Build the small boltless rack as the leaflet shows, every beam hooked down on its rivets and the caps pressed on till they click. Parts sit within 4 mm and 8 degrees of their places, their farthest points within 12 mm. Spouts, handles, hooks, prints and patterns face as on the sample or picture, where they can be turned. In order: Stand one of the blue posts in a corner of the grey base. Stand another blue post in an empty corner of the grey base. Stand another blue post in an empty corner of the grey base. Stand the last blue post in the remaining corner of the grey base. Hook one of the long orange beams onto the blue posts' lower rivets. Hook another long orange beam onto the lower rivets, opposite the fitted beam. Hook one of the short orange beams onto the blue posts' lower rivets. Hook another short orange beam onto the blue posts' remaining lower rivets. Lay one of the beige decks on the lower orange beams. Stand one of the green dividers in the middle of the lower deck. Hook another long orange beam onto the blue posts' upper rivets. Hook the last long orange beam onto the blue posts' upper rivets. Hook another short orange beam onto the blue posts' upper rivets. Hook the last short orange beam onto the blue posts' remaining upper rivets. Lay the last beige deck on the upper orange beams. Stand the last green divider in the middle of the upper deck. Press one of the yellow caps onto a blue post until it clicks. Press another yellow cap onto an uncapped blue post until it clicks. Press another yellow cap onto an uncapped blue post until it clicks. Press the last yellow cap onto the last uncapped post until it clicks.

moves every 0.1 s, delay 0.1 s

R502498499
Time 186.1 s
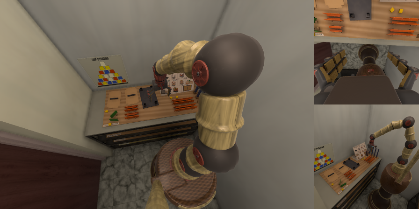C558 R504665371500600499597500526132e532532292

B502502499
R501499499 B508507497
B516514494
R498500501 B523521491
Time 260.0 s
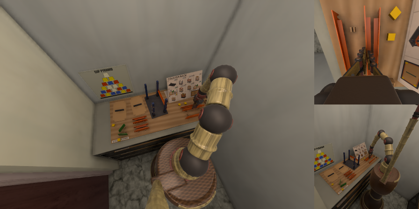C558 R599744398499600500475500597002e577587344

R494445494500502500500
R490443493499504500500
R485444492499505500500
R480446492498506500500
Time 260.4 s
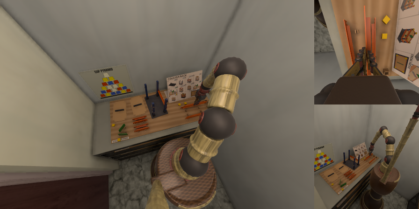C558 R597723396500600501478499597002e573571336

R475448492498508501500
R470451491498510501500
R466453491499511500500
R462456491499512500500
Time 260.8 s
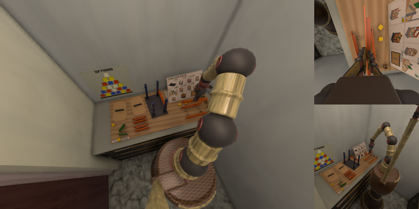C558 R586700393500600499490501600002e561553322

R459459491499513500500
R455464491498514500500
R453467491498515500500
R450471492498515501500
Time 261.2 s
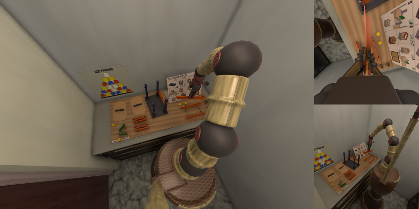C558 R572686391501600498507502600002e554546315

R448474493499516501500
R447477493499517500500
R446479494498517500500
R445482494498517500500
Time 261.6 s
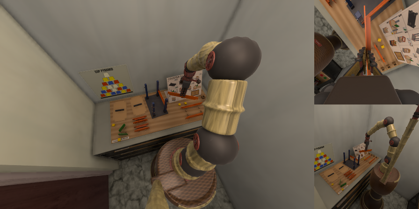C558 R551675388501600497529503596002e545541307

R445484496499517500500
R444486496499517500500
R444488497498518500500
R444491498498518500500
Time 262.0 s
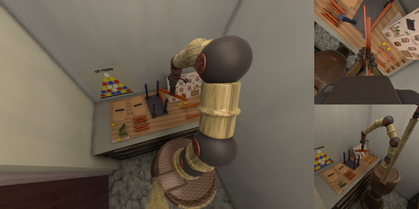C558 R529669387502600495551503586002e537539304

R443494500499518500500
R443497502499518500500
R444500504499518499500
R445506506499518499500
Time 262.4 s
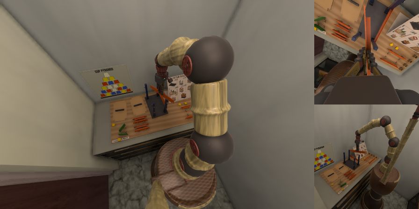C558 R505666387502600493572504570002e529540307

R446512508499517500500
R450520511499516500500
R456526515500515500500
R464534518500514500500
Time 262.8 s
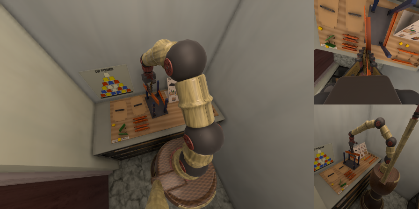C558 R481673391503599490588502548002e516549318

R472541520500512500500
R482547519500510500500
R489550517500507500500
R495553513501505500500
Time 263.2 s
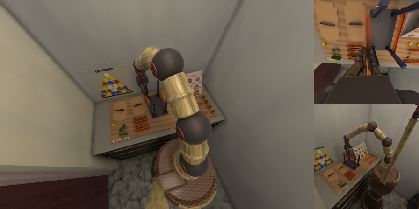C558 R471688398503599489594501535002e509559328

R500553509501503500500
R504548504501502500500
R507539502
R510526502
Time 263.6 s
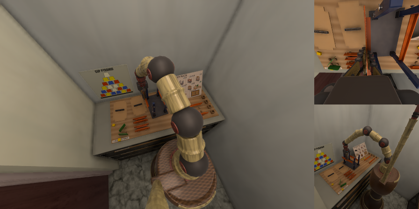C558 R470711402503599489595501530002e504575338

R511514501
R508505500
R504500499
hold
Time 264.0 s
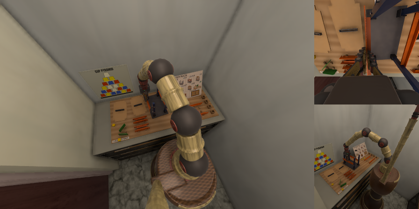C558 R473717403502599489595501530002e505577340

hold
hold
hold
R502498500
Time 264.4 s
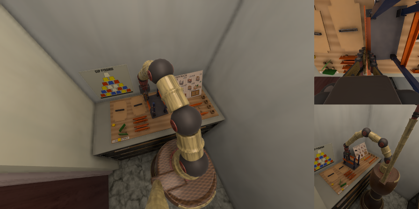C558 R473718403503599489595501530002e505577340

R503498500
hold
hold
hold
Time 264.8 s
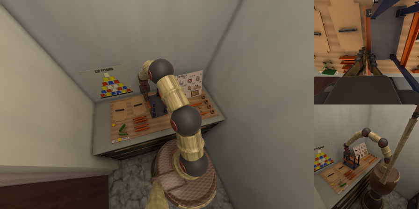C558 R473718403503599489595501530002e505577340

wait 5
R503498500
R505499500
R507499501
R508499501
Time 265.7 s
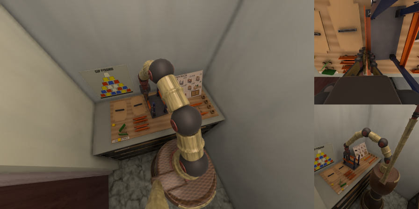C558 R475718404503599489595501530002e506577341

R506498502
R504498503
R505498503500499500500
R508499502501498500500
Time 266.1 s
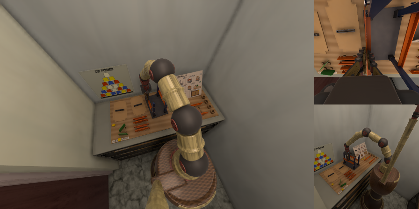C558 R476718405503599489595501530002e506577341

R508501500502497500500
R507502499504498501500
R505505498506499502500
R503507497508499503500
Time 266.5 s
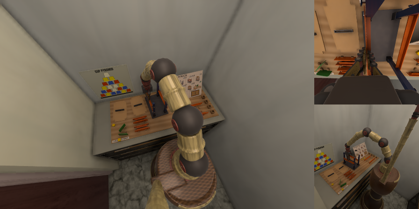C558 R479720406501600495594500533002e508576340

R502509497
R502509498502500501500
R502512498
R503515497
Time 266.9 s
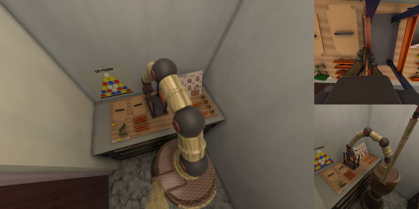C558 R478722406499600500594500533002e508575340

R502513497
hold
hold
hold
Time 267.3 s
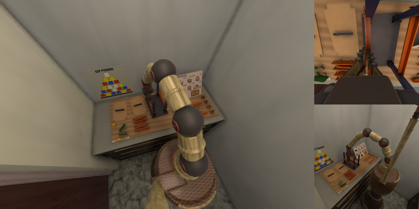C558 R478724407500600500594500533002e508577341

R503516496
R503525496
R504523492
R506515488
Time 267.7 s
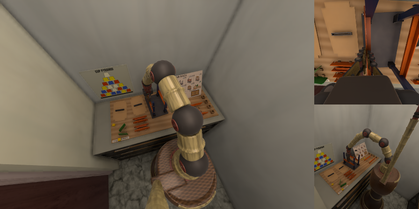C558 R478727407500600500594500533002e507580343

R508515483
R510515478
R510514477
hold
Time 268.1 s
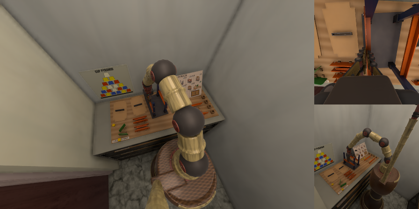C558 R479727405499600503594500533002e508578340

hold
hold
R507511485
R505507490
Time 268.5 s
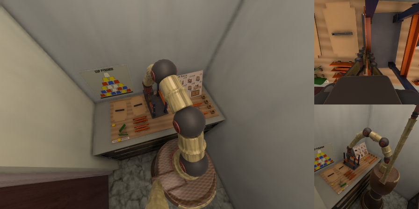C558 R479727404498600503594500533002e509577338

R503503494
R502500498496500499514
R502499499
hold
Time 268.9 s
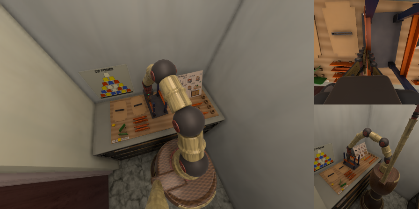C558 R479727405499600501594500534004e508578340

hold
hold
hold
R501497499
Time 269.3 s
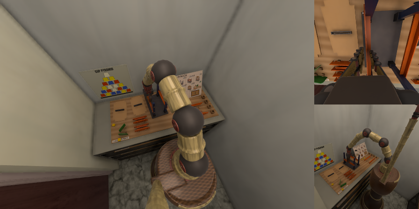C558 R479728405499600500594501534020e508578341

R501492499
R501485499
R500474498500499500500
R499466495500496500500
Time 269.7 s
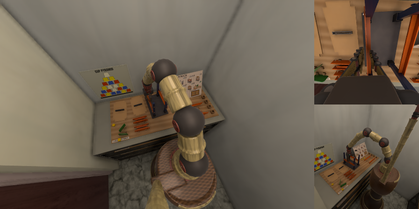C558 R479724405499600500594501534020e508577340

R496465489500491500500
R494472482500485500500
R492483479500482500500
R492492479500481500500
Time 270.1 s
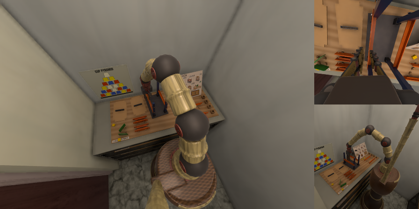C558 R476711399499600500586500551020e509566332

R492498479499481499500
R491501479499481500500
R491503479500481500500
R492505478500481500500
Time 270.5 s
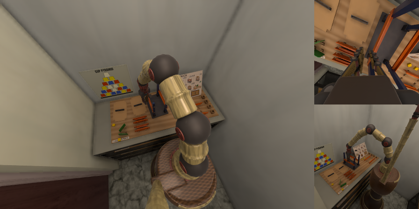C558 R472712390500600500569500573020e507564328

R492506478500481500500
R492507479500481500500
R492508480500481500500
R492510479499482500500
